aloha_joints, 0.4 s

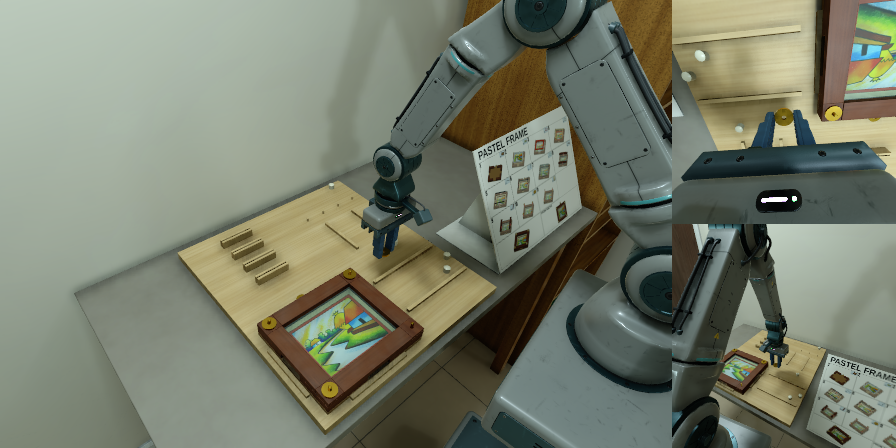R joints -1 38 -1 117 1 25 7, 506 4 97, 0 0 -100, 13 99 0, 27. Torso joints 592. Base. Camera 140 612 731, 49 -60 -63, -75 -66 4
[-0.022, 0.656, -0.016, 2.044, 0.021, 0.441, 0.120, 0.24, 0.592, 0.000, 0.000, 0.000]

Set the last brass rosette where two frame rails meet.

[-0.214, 0.525, -0.027, 2.303, 0.050, 0.318, 0.273, 0.01, 0.592, 0.000, 0.000, 0.000]
